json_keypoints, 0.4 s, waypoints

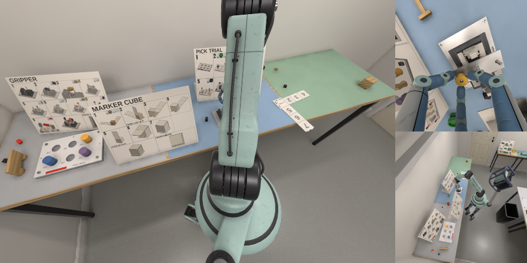R 128 -467 79, 0 0 -100, 21 98 1, 29, tips 0 -22 146, 19 11 147, -20 11 147. Base. Head -63 57. Camera 5 148 708, 25 -48 -84, -89 -46 0
{"arm": {"points": [127.1, -467.8, 199.1, 122.5, -491.2, 78.9, 132.6, -443.4, 79.2], "thumb": [0.0, -22.4, 146.2], "index": [19.2, 11.3, 146.8], "middle": [-19.7, 11.0, 146.7]}, "base": [0.0, 0.0, 0.000], "head": [-1.098, 1.000]}

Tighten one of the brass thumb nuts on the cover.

{"arm": {"points": [126.9, -467.5, 198.8, 125.4, -488.4, 78.8, 129.4, -446.2, 78.8], "thumb": [0.0, -18.4, 146.2], "index": [14.3, 8.3, 146.8], "middle": [-14.7, 9.0, 146.7]}, "base": [-0.7, -0.2, 0.000], "head": [-1.096, 1.000]}
